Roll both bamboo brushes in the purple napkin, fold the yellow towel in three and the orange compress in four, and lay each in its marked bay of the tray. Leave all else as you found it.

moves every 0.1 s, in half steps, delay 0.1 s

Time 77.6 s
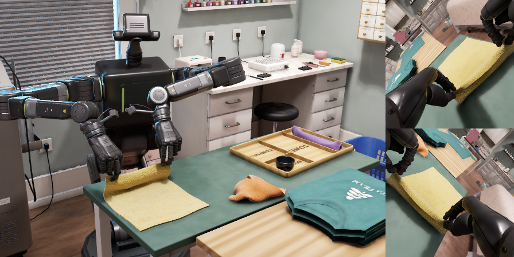C520 R441660589500600501575500434000t515535625i524550626m506551625r490540559l479540553e349614631 L480661618500600500459500591000t516462625i524449626m506449625r490460559l479460553e538595680

R536540454r500501498l500501499 L536538454
R526538466l500501499e535510483 L528538466r500499499l500499499
R520536476r499501499 L520536476
R515534481r499502499 L517536482r500499499
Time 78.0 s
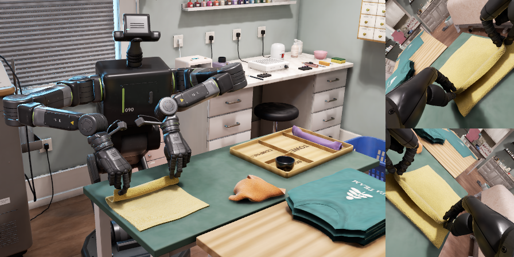C520 R448668579500600501575501434000t515535625i524550626m506551625r490542556l478541551e358617626 L488667608500600500459500591000t516462625i524449626m506449625r490459557l478459551e539600679

R510526490 L510524490r499499499
Lr499498499
hold
hold
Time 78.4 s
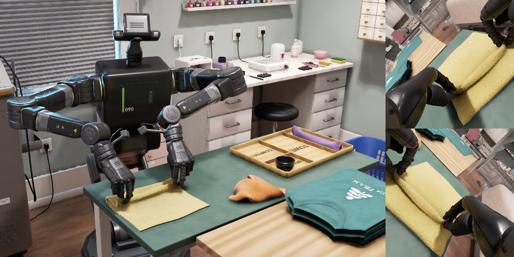C520 R450673576500600500575500434000t515535625i524550626m506551625r490543556l478542551e361619625 L490672605500600500459500591000t516462625i524449626m506449625r490458556l478458551e539604678

hold
R502500500t506545475i493479489m498481488 L502500500t506456474i493523489
Rt504531485i496490494m499491493r500498502l500499501 L504500499t503470485i496512494m499510493r500501502l500500501
R504498499t501505497i500510501m500509499r500499503l501498505 L504498497t500497497i499492500m500492499r500502507l501502505
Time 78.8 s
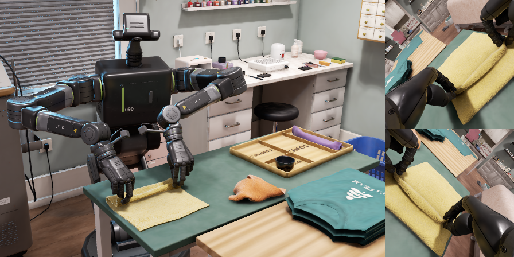C520 R450673576500600500575500434000t515535625i524550626m506551625r490543556l478542551e361619625 L490672605500600500459500591000t516462625i524449626m506449625r490457556l478458551e539604678

R504496499t500487500i501519500m500520501r500498506l500499506 L504498499t499515500i500482501m499481501
R504496499t500483500i500519500m500520501l500499504 L504498499t499518500i501481499m499480501r500501504l501502506
R504496499t499484501i499513499m500514501 L504498499t499517501i501485499m499486501r500500502
R504498499t500494500i499504499m500504500r500500502l501500502 Lt500506500i500494499m500496500r500500502
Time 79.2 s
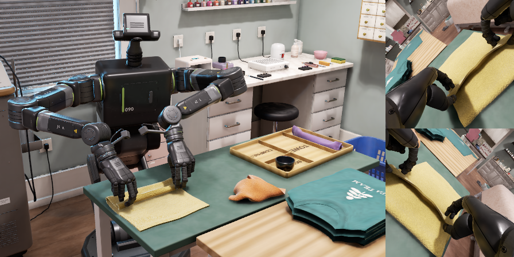C520 R451673575500600500575500434026t515527624i524568626m506568625r490541561l478540556e361619625 L490673605500600500459500591025t515472624i523433626m506432625r490459562l479460557e539604678

R506494497t500499500r500500502 L504494497i500499500r500500502l500500501
R512478488t500501500i500499500m500499500r500500502 L512478488i500501500r500500502l500500501
R521462473m500499500r500500502l500500501 L521464473
R537468450500500502500r500500502 L537468450502500500500r500501501
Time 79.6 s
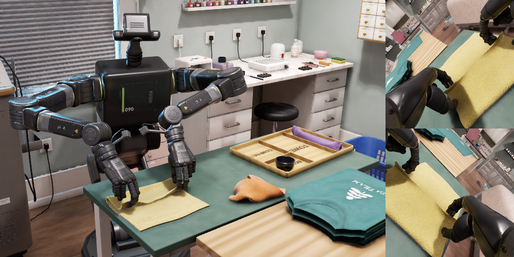C520 R452672574500600500575500434036t515521624i523572625m506573625r490541564l479540558e363618624 L491672603500600500459500591036t515479624i524428625m506428625r490459565l478461559e539604678

R552488431l500499501 L550488431e486510489
R559508417503500504500 L562508419504500501500e478524480
R561518415503502504500 L563518414504500501500e471534477
R557520418 L560522419e464542472
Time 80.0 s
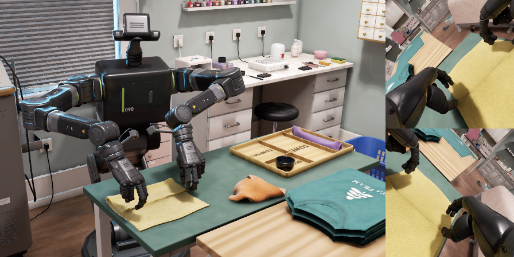C520 R460669562499600501575502434035t515522625i523572625m506572625r490541566l478539560e377618620 L500669592500600502459498591036t515479624i524428625m506428625r490460566l478461560e537605677

R552524431500500502500 L550526431502500502500e461544475
R532532455498500502500 L534532457e470542481
R515538483 L517536482e481532487
R502526498 L504526497
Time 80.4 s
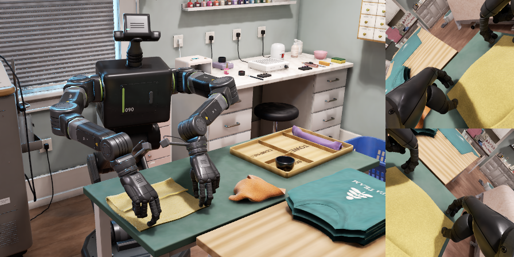C520 R470674549497600504575505434035t515522625i523572625m506572625r490541566l478539560e399622619 L510674578498600505459495591036t515479624i524428625m506428625r490460566l478461560e530612672

R498510502
Lt500499500
hold
hold
